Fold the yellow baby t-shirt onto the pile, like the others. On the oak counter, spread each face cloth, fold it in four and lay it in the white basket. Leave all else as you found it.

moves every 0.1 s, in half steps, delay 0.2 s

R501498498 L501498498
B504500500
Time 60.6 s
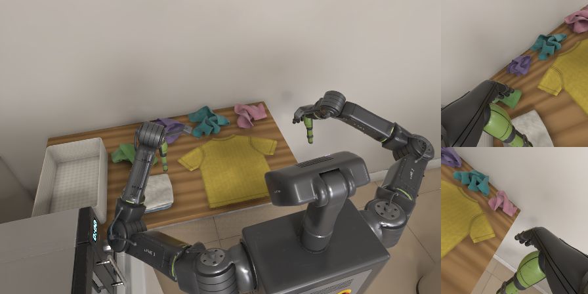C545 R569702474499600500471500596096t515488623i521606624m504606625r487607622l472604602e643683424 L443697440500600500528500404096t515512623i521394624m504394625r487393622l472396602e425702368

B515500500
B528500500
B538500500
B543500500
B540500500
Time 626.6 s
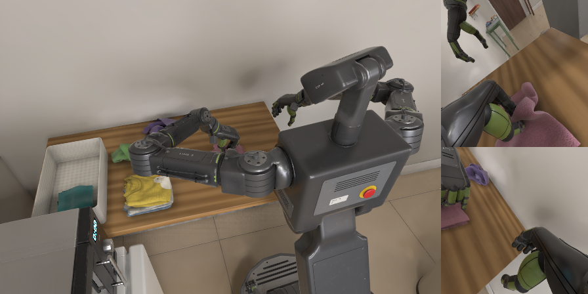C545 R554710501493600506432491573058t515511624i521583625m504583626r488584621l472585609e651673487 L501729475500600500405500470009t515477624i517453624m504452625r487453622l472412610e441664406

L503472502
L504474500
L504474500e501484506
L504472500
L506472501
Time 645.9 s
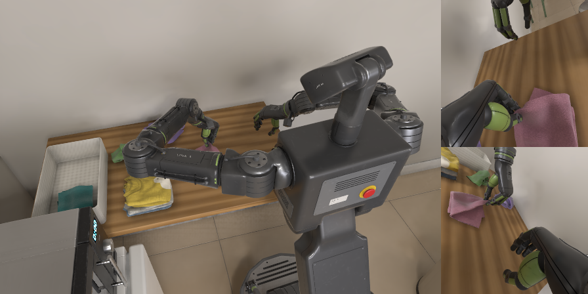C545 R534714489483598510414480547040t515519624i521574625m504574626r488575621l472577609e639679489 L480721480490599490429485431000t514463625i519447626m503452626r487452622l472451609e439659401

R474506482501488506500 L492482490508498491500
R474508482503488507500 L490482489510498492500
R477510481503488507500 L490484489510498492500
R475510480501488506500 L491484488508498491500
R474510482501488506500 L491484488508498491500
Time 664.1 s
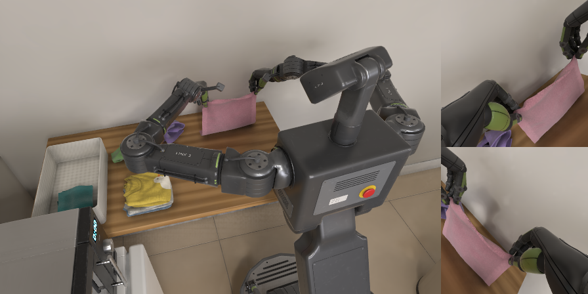C545 R527691522475596511444477579001t513546625i521563625m504560627r488554622l472556609e630663494 L478692506514596523501523403000t514462625i519447626m503450626r487453622l472451609e439654401

R512528470502496504500e515522495 L512528470504504500500
R512530470 L512528470504502500500
R512530470502498501500 L512530470503502499500
R512528470503496502500 L512528470503502499500
R512530470503496502500 L512528470504502500500
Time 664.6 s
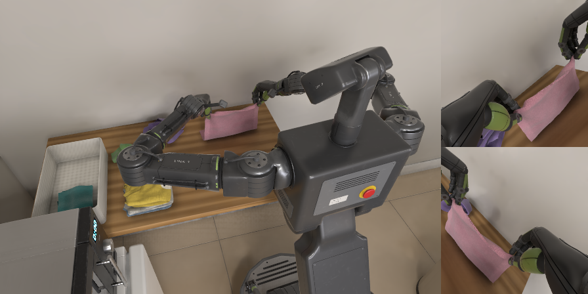C545 R530700513472595513443473577001t514546625i521563625m504560627r488554622l472556609e635668492 L481701497515595527498528404000t514462625i519447626m503450626r487453622l472451609e438658393

R513530471 L513528471504504500500
R513528468503498502500 L512528470
R513528468502496504500 L512528470502502501500
R512528470502496504500 L512528470504502500500
R512528470 L513528468504504500500
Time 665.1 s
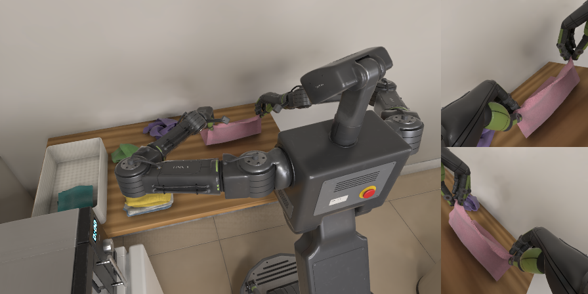C545 R533709505470594515441469574001t514546625i521563625m504560627r488554622l472556609e639675490 L484709489515594529496530405000t514462625i519447626m503450626r487453622l472451609e437661386

R513530468502498501500 L510528469503504499500
R513530468503496502500e511520490 L512528470503502499500
R513528468503496502500r500499500e511518490 L513528468503502499500
R514526469503498502500e512522488 L513526468504504500500
R514526469502498504500 L512526470504504500500
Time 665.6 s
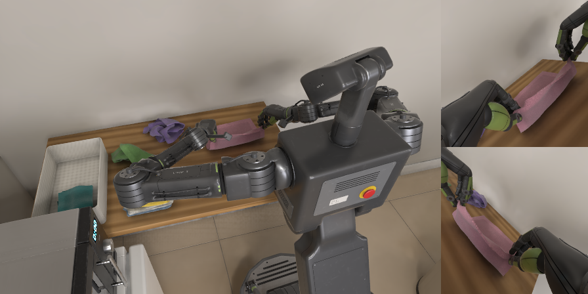C545 R536717496468593517439466572001t514546625i521563625m504560627r488554622l472556609e642682488 L486718481517593532493534406000t514462625i519447626m503450626r487453622l472451609e437663380

R513528468502496504500 L513526468503504499500
R511528467503496502500 L511526467503504499500
R511526467503496502500 L513526468504504500500
R513526468503496502500 L513526468
R514526466501496503500 L511524467503502499500
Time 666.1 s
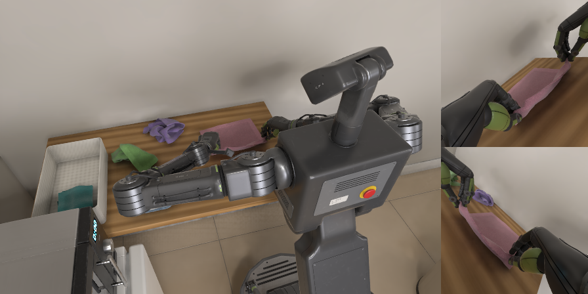C545 R538725488465592518438462569001t514546625i521564625m504560627r488553622l472556609e645689484 L489726473518592535490537408000t514462625i519447626m503450626r487453622l472451609e438665374

R514524466501496503500e511518486 L511524467504504500500
R514524466503496502500e509518485 L514524466504504500500
R513522463e508522484 L515522464
R513518463501498503500e508520484 L512518465503502499500
R509510477 L508508479
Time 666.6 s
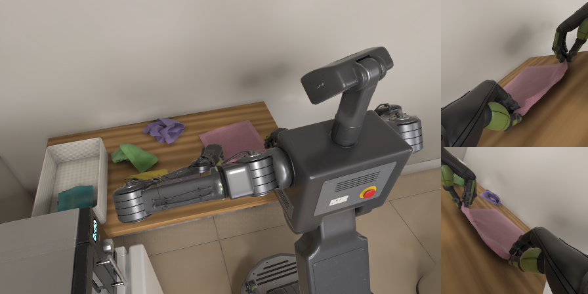C545 R541733479462591519437460566001t514546625i521564625m504560627r488553622l472556609e649695479 L492733464519591537488540409000t514462625i519447626m503450626r487453622l472451609e439665369

L504500493500502500500
hold
hold
hold
hold
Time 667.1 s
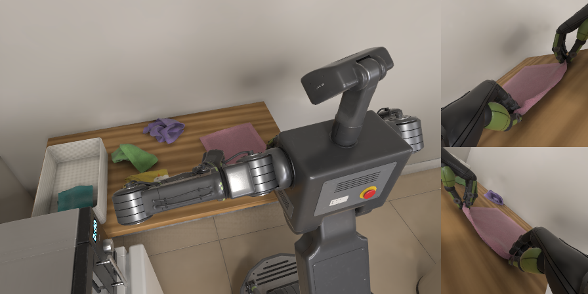C545 R543735475461590519437459566001t514546625i521564625m504560627r488553622l472556609e650698477 L493735460520590538487541410000t514462625i519447626m503450626r487453622l472451609e439665367

R505496496501500498500t503517493i500492498m500491496r500503500l500502500 L503498495499500502500t503480493i501512496m501505497r500498500l499498501
R507496493499500497500t502499499i500501500m500502498r500509501l499509501 L504496490497500501500t502497497i502497499m500492499r499489501l498489502
R505496491497500498500t501477500i500510500m500512498r500521500l500520501 L504494490497500501500t501516500i501482500m500480500r499477502l499477501
R505494491497500498500t501473500i500514500m500517499r500516500l500516500 L504494490497500501500t500523500i499480500m501478500r500477500l501474499
R505494491t500473499m500515499l501513499 L504496490496500502500t500523500i499482499m501484499r501485499
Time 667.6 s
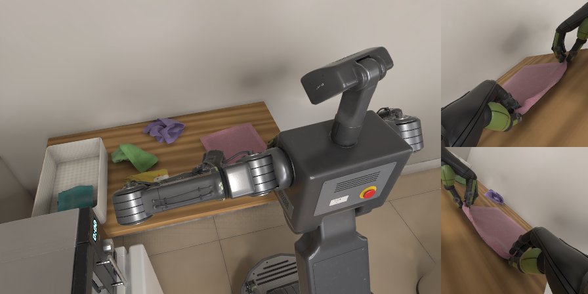C545 R543735474463591518436460566004t514544624i521565625m504561626r488560622l472562610e650698477 L493735459520591536487539409001t515461624i522444627m503446626r487446623l471444611e439664367

R507496493497500498500t500487499m500507500r500507500l501507499 L504496490496500502500t500511500i500490499m500489499r501491498
R508498491t500493500 L504496490496500500500t500505500r501494499l501496499
R508498491498500496500t500495500 L504496490496500500500t500503500m500497500
R506498490498500496500t500496500l500501500 L504496490496500502500r500498500
R505496491497500498500t500496501 L504496490496500502500
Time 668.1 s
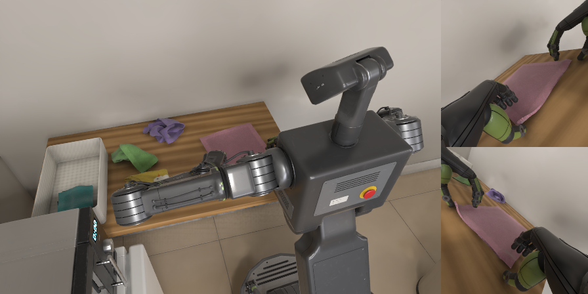C545 R544734473464592516435463567045t515518624i521578625m504578625r488577622l473579609e650697477 L493734457519592533486536408046t515484625i521422626m504422625r488423622l472421609e439663365

R507496493497500498500t500497501 L502494489496500500500t500499500
R507494493498500496500 L504494490496500500500t500499500
R507494493496500495500t501500500 L502494492494500501500
R507494493495500497500t500502500 L502492492494500501500
R506492494495500497500 L501492494494500501500
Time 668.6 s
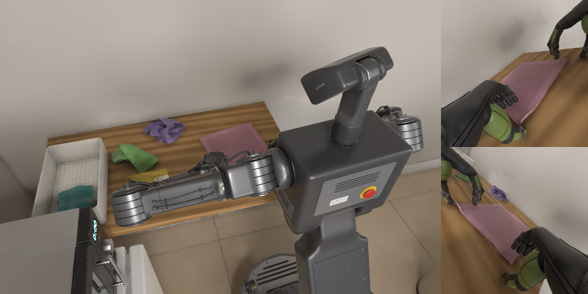C545 R546733470468594513434468568050t515513625i521578625m504578625r488578622l473580609e649697478 L494734454519594529486532406047t515484624i521422626m504422625r488422622l473420609e439661364

R508492495498500496500 L500494493494500501500
R505494496499500497500t500501500 L501494494
hold
hold
hold
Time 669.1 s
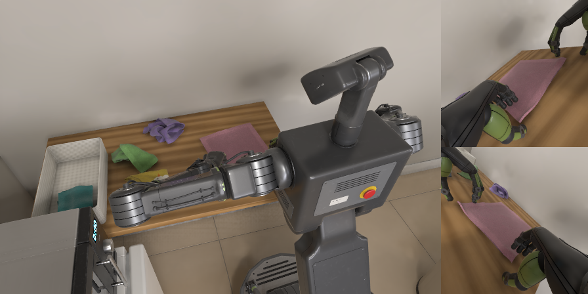C545 R547732469471595510433472569048t515515625i521578625m504578625r488578622l473580609e648695479 L493732453518595525486528405047t515484624i521422626m504422625r488422622l473420609e440660363

R501476506495504497500 L500476504494494501500
R501456510493510493500e475474525 L498456508489490503500
R500456512491512492500e470470526 L497458512487490502500
R498466515491512492500 L498468515488490500500
R492474521493512496500 L497474520491488499500
R492480525495514497500 L497478524493486500500
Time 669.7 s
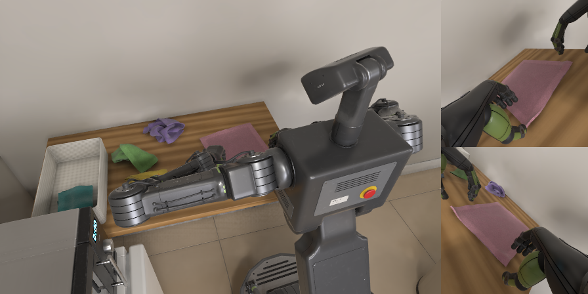C545 R547725471475597507436478574047t515515625i521578625m504578625r488578622l473580609e644691483 L492726454516597520491521403047t515484624i521422626m504422625r488422622l473420609e440659363

R488484528495514497500 L497482531493484500500
R485486533495516497500 L497486536493484500500
R481488538495516497500 L497488543494484501500
R479490541495514497500e469486512 L497490547496484500500
R476492546496514495500e468484513 L495490553496486500500e499518563
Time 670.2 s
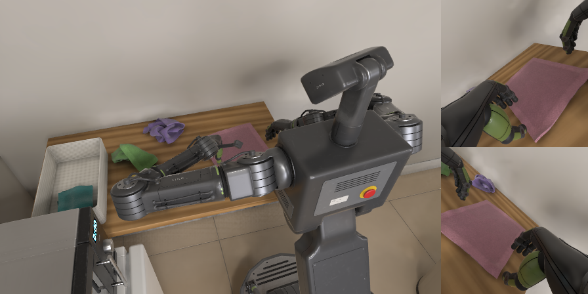C545 R543720478480598504446486583047t515515625i521578625m504578625r488578622l473580609e637688486 L491721462514598514505513401047t515484624i521422626m504422625r488422622l473420609e438663371

R475492545498514496500e469488512 L498492553494486501500e501512564
R485494528498508499500 L501494533
R498498508
L504498498500500500500
hold
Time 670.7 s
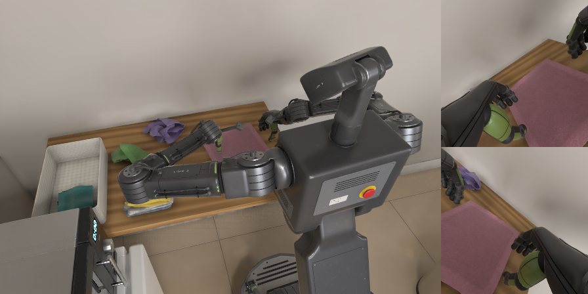C545 R537719490484599502456491589047t515515625i521578625m504578625r488578622l473580609e630685489 L489719475512599511517508402047t515484624i521422626m504422625r488422622l473420609e438668386

hold
R490506513498502499500 L494508506498492499500
R479514527496504500500 L487518513498484499500
R476518528496504500500 L486522515497482498500
R481520523497504501500 L490522513497484498500
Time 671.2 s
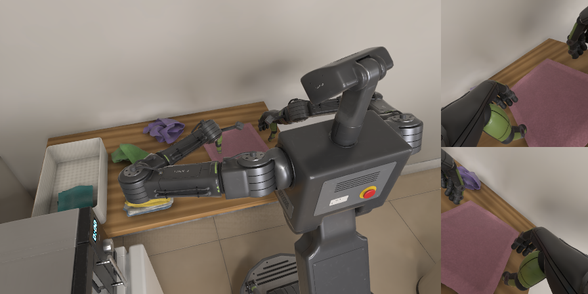C545 R536719490484599502456491590047t515515625i521578625m504578625r488578622l473580609e629685489 L489720475512599510519508402047t515484624i521422626m504422625r488422622l473420609e438668387

R486522519497504501500 L493522512497484498500
R490522517497504501500 L495524509497484498500
R493524515497504501500 L496524510498486499500
R494528513 L498526508500492500500
R498532511 L499526506
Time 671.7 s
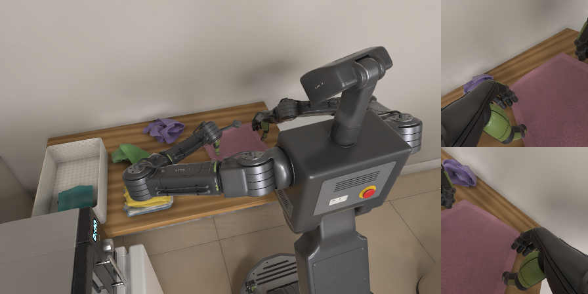C545 R530726497484599498460495591047t515515625i521578625m504578625r488578622l473580609e624688488 L486727479513599509535504406047t515484624i521422626m504422625r488422622l473420609e439672392

R500530507 L500524504
R501518503 L502516501
hold
R503498499
L503496499
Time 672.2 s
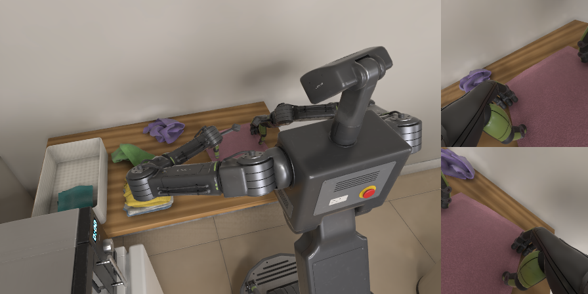C545 R529734500484599497461496592047t515515625i521578625m504578625r488578622l473580609e624692486 L485734481513599509538503408047t515484624i521422626m504422625r488422622l473420609e440676393

hold
hold
hold
L503496499
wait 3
R502502497 L503502499
R502506497 L503506499
R503508499 L503508499
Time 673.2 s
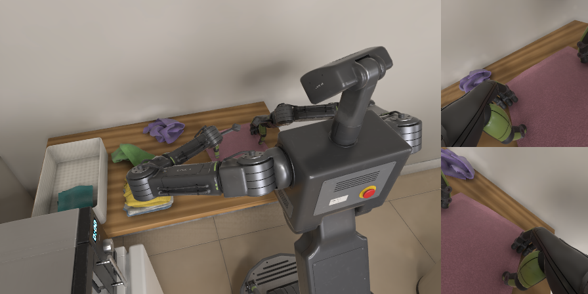C545 R529734500484599498461496592047t515515625i521578625m504578625r488578622l473580609e624692486 L485734481513599509538504408047t515484624i521422626m504422625r488422622l473420609e440676394

R503508499e499498502 L501508498
L502504497
hold
R503504499498500499500
hold
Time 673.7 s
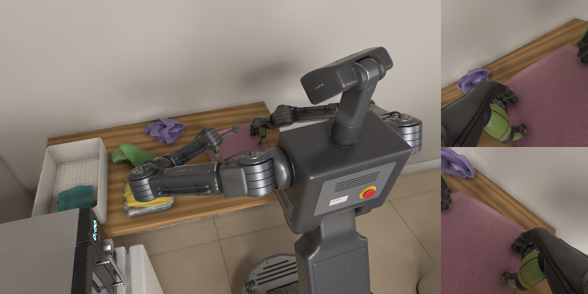C545 R529735500484599498461496592047t515515625i521578625m504578625r488578622l473580609e624692487 L485736481513599509538504408046t515484624i521422626m504422625r488422622l473420609e440677394

hold
Rt500501499 L503502499
Lt500501500
Rm501501500 L503502499
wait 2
Rt499505500i500495500m500496500r500494500l500496500 Lt500496500i500506499m500504500r500505500l500506500
hold
Ri500495500m499496500r500494500l500496500 Lt500495500i500505500m500505500r500505500l500506500
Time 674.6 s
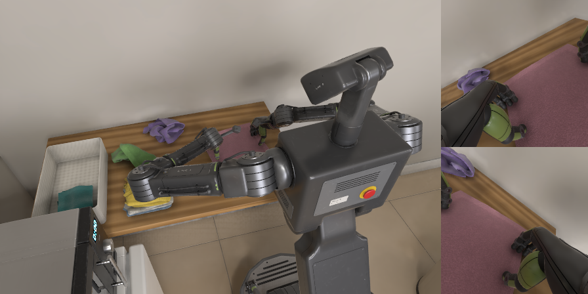C545 R529735500484599497461496592047t515516624i521578625m505578625r488578622l473580609e624692487 L485736481513599509538504408046t515484624i521422626m504423625r488422622l473420609e440677394

Rt500504500i500495500m499496500r500494500l500496500 Li500504500m500504500r500505500l500506500
Ri500495500m500496500r500494500l500496500 Lt500496500m500504500r500505500l500506500
Ri500495500m500496501r500494499l500496500 Lt500496500i500504500m500504500r500505500l500505500
Rt500503501i500495500m500496501r500494499l500496500 Lt500501500i500504500m500504500r500505500l500505500
Rt500503500i500495500m500496500r500494500l500495500 L501502498i500504500m500504500r500505500l500505500
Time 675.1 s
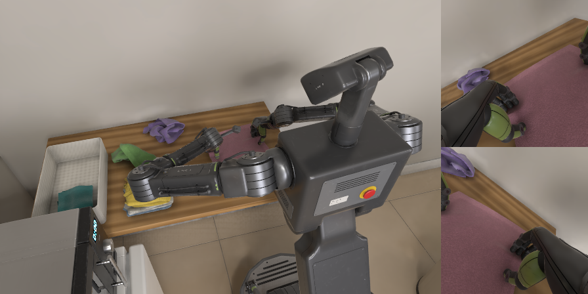C545 R529735500484599497461496592035t515520624i521570625m504572625r488568622l472573609e624692487 L485736481513599509538504408036t515481624i521430625m504428625r488430622l472430609e440677394

Rt500504500i500495500m500495500l500495500 Li500504500m500504500r500505500l500505500
Rt500505500i500495500m500495500r500495500l500495500 Li500504500m500504500r500505500l500505500
Rt500505500i500495500m500496500r500494500l500494500 Li500504500m500504500r500505500l500504500
Rt500505500i500495500m500496500r500495500l500494500 Li500504500m500504500r500505500l500505500
Rt500506500i500495500m500496501r500495500l500494500 Li500504500m500504500r500505500l500505500
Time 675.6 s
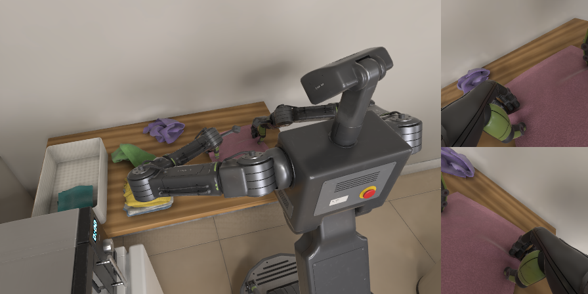C545 R529735500484599497461496592024t515525624i521562625m504565625r488559622l472565610e624692487 L485736481513599509538504408030t516481624i521437625m504435625r488438622l472438609e440677394

Rt499506500i500495500m500496501r500494500l500494500 Li500504500m500504500r500505500l500505500
Rt499506500i500494500m500496500r500494500l500494500 Li500504500m500504500r500505500l501505500
Rt499507500i500494500m500495500r500494500l501494500 Li500504500m500504500r500505500l501505500
Rt500508499i500493499m500495500r500495499l501494500 Li500504500m499504500r500506500l500505500
Rt500509499i500493498m500495500l500494499 Li500505500m499504501r500506500l500504500
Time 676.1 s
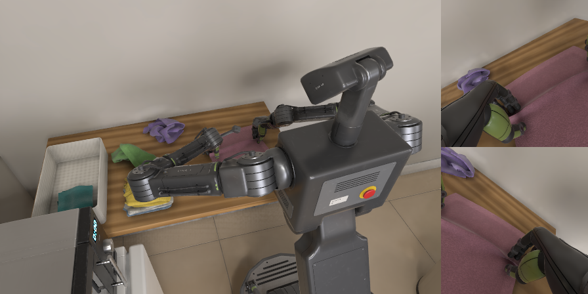C545 R529735500484599497461496592013t515530625i521555626m504559625r487552622l472556610e624691487 L485736481513599509538504408024t516480624i521442625m505440625r488445622l472445609e440677394

Rt500504499m500494500 Li500505500m500504501
Rt500506498i500496498m500498499 Li500505499m500504500
Rt501515496i499492497m500496498 Li500505499m500505500
Rt502522493i499489496m500495497 Li500504499m500505500
Rt502526491i498486495m500493497 Lm500504500
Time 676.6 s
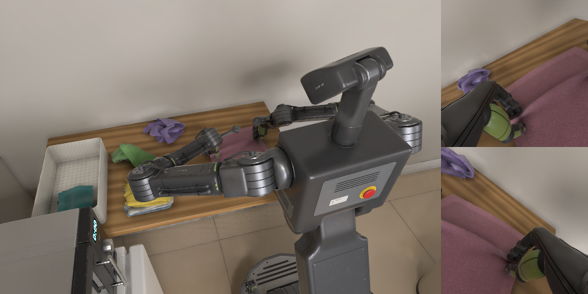C545 R529735500484599497461496592007t515531625i522551626m504556626r487547621l472549609e624691487 L485736481513599509538504408017t516481624i521450625m504447625r487453622l472451609e440677394

Lt499493500i500499500m500499500
Lt500485498i500502499m500501499
Ri499486494 Lt501478496i499506498m500503499
Lt501476494i499510496m501506498
hold
